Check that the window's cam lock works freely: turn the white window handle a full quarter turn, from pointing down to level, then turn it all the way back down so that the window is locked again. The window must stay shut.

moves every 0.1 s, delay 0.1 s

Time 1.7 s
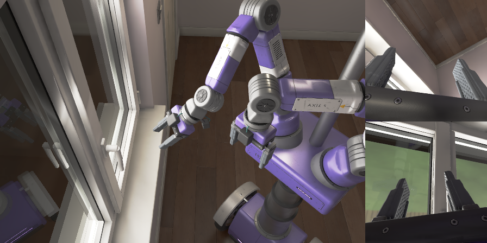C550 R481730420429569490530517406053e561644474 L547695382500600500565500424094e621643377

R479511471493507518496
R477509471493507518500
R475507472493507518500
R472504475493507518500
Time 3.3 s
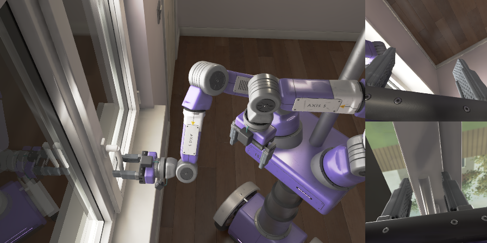C550 R446734399400500508492500400049e522677440 L546695382500600500565500424094e621643377

hold
R500500500500500500460
R500500500500500500460
R500500500500500500460
hold
R500500500500500500462
hold
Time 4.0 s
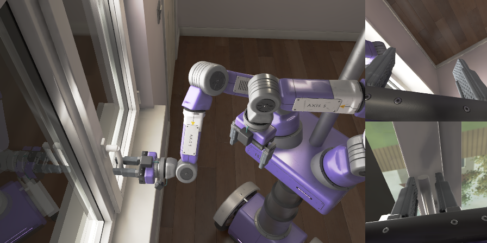C550 R446734399400500508492500400024e522677440 L546695382500600500565500424094e621643377

R500500500
hold
R500500501501500500500
R499500505505500500500
R498499510510500500500
R498498517517500499500
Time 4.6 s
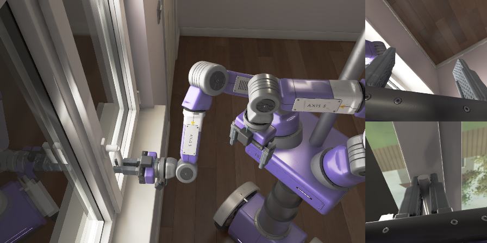C550 R446734399400500508492500400017e522677440 L546695382500600500565500424094e621643377

R498497524523501498500
R498496528525502498500
R498494529524502499500
R498492528524502499500
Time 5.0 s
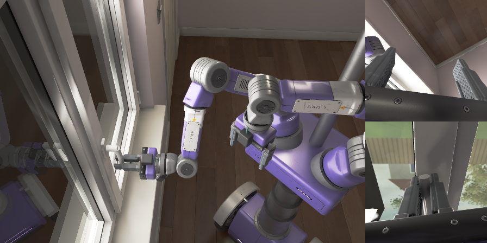C550 R446734403400500506494523403018e523674442 L546695381500600500565500424094e621643377

R498490527524503499500
R498488526523503499500
R498486525523502499500
R498484525523502499500
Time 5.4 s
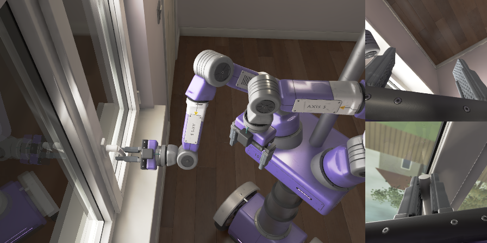C550 R447731409400500506495550413018e526670444 L546695381500600500565500424094e621643377

R498482524523502500500
R498481522523503500500
R498479521523503501500
R498478519523502501500
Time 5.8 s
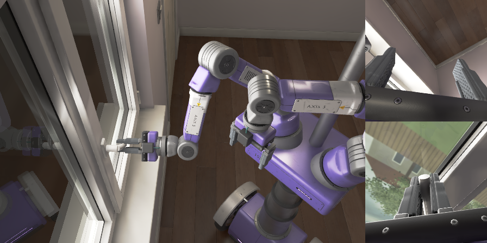C550 R447727415400501506497572431018e530664447 L546695382500600500565500424094e621643377

R498477517523502501500
R498475515522502501500
R498474514522501501500
R498473512522501501500
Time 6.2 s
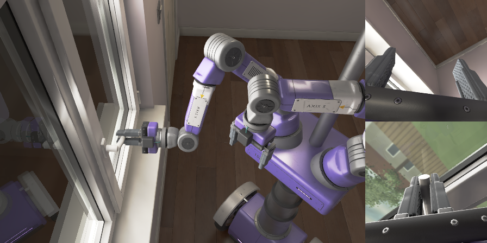C550 R448722420400502507499589454018e534659450 L546695382500600500565500424094e621643377

R498473510522501502500
R497472508523501502500
R497469506522501502500
R497471504519501502500
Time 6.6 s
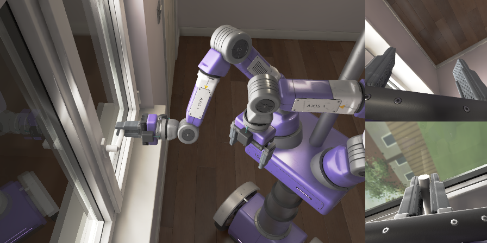C550 R448715423400502507501598481017e539655453 L546695382500600500565500424094e621643377

R497476502516501502500
R497480501511501502500
R497483501508501503500
R497485501
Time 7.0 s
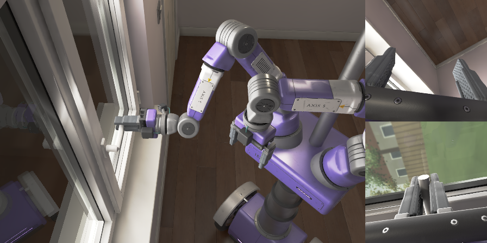C550 R448709423400503508503600501017e542652455 L546695382500600500565500424094e621643377

hold
hold
R497493500499501503500
R497501500492501504500
R497511499486500503500
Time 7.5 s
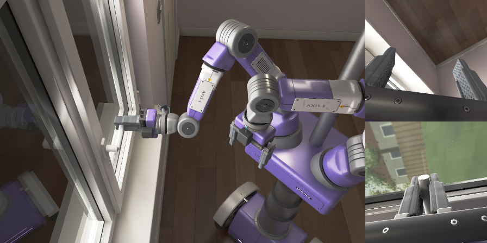C550 R448709423400502508502600501017e542652454 L546695382500600500565500424094e621643377

R497520498479501502500
R497527496476501500500
R497527494476501499500
R497526492477500499500
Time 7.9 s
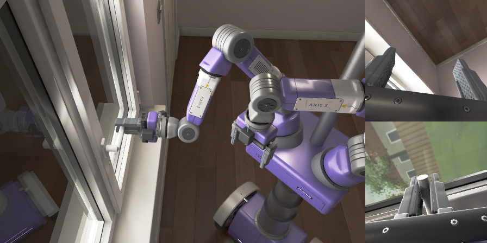C550 R448713423400498508496598480018e538656452 L547695382500600500565500424094e621643377

R497525490477500499500
R496524488477500499500
R496523486478499499500
R496522484478499499500
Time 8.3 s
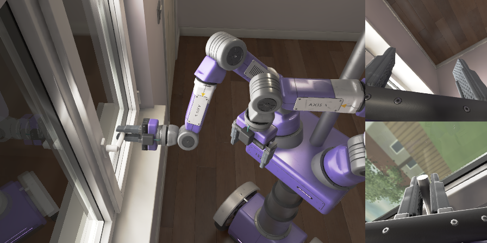C550 R448720421400498509494588453018e533660449 L547695382500600500565500424094e621643377

R496521482477499499500
R496520479477499499500
R496519478477499499500
R496517476477498499500
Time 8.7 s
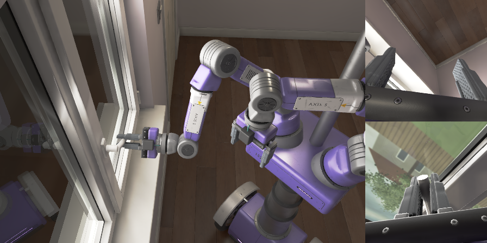C550 R447726417400498509492571430018e529665446 L547695383500600500565500424094e621643377

R496515474477498499500
R496513472477498499500
R496511471477498500500
R496509470477498500500
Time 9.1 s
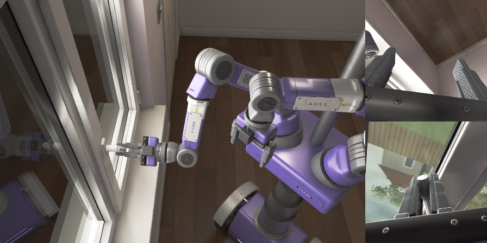C550 R447731412401499510491549413017e526670443 L547695383500600500565500424094e621643377

R496507469477497501500
R496504468477497501500
R496502468478497501500
R496500470481497501500
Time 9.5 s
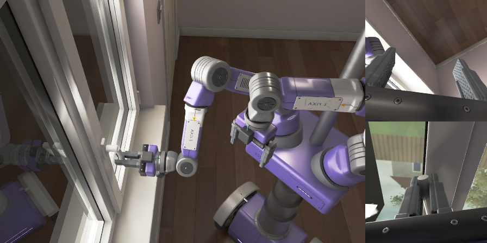C550 R446733405401500511489521403017e523675440 L547695383500600500565500424094e621643377

R496498473484497501500
R497497476488497501500
R497496479491497501500
R497496481494497501500
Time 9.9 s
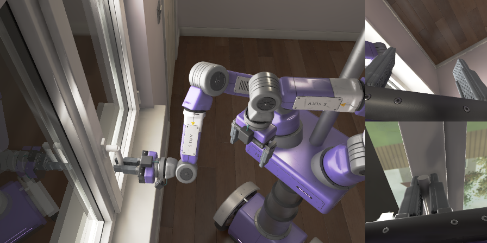C550 R446734400401500511489501401017e522678439 L547695383500600500565500424094e621643377

R497496482495497501500
hold
hold
R498500491499497500510
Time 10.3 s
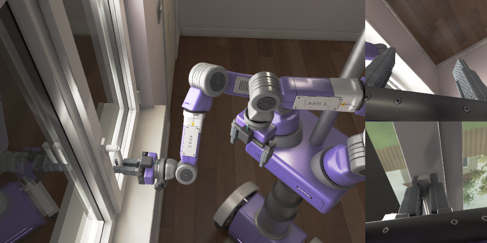C550 R446734399401500511489498401017e522678438 L547695383500600500565500424094e621643377

R499500498501497500513
R499500500501498500500
hold
hold
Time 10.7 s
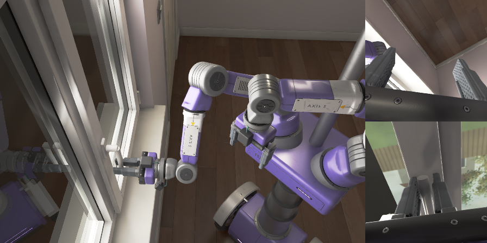C550 R446734398400500509491500400030e522677440 L546695382500600500565500424094e621643377

R501499501500499500540
R510499499500499500540
R521500498500500500540
R534500498500500500527
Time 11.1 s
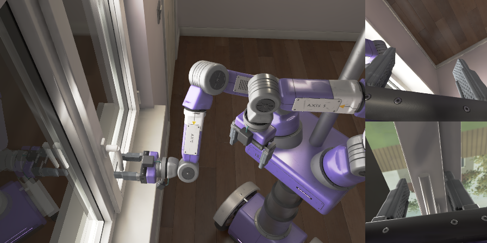C550 R448734399400500508492500400065e522677440 L546695382500600500565500424094e621643377

R544500498
R547500497
R545500497
R536500498
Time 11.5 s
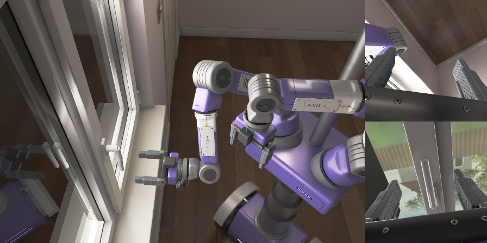C550 R466734397400500508492500400085e525674437 L546695382500600500565500424094e621643377

R525500499
R513500500
hold
hold
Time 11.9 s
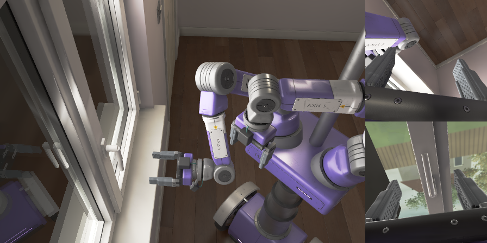C550 R476734396400500508492500400085e527673435 L546695382500600500565500424094e621643377

hold
hold
hold
hold
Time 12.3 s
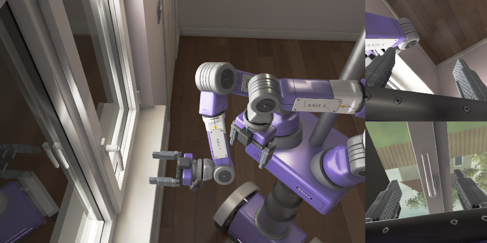C550 R476734396400500508492500400085e527673434 L546695382500600500565500424094e621643377

hold
hold
hold
hold
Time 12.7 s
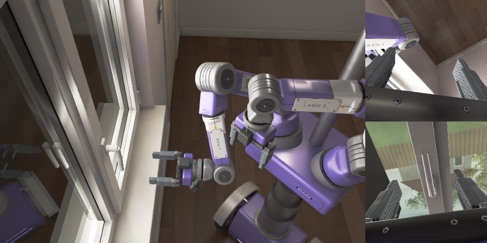C550 R476734396400500508492500400085e527673434 L546695382500600500565500424094e621643377

done
